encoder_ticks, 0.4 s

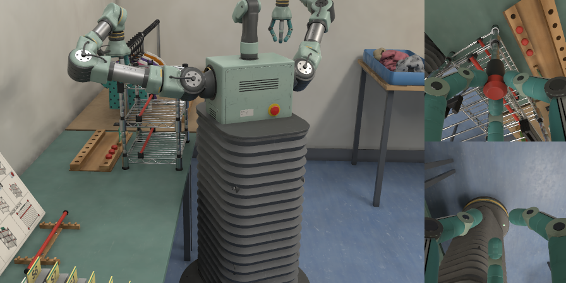R joints 136 40 -123 63 -109 133 -66, 520 -380 453, 0 0 -100, -82 -57 0, 36, tips 0 -26 147, 22 13 147, -23 13 147. L joints 147 78 -110 118 -124 151 49, 307 412 378, 2 -3 -100, 39 92 -2, 24, tips 0 20 145, 17 -9 145, -18 -10 145. Torso joints 278. Base. Camera -1642 745 850, 88 -32 -35, -34 -94 0
3596,2507,652,2770,812,3557,1293,36,0,-26,147,22,13,147,-23,13,147,3716,2938,794,3387,633,3762,2602,24,0,20,145,17,-9,145,-18,-10,145,278,0,0,2048

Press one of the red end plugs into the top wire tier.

3598,2508,653,2773,812,3557,1294,36,0,-26,147,23,13,147,-23,13,147,3715,2941,794,3391,634,3761,2604,27,0,22,145,18,-9,144,-20,-11,145,278,0,0,2048
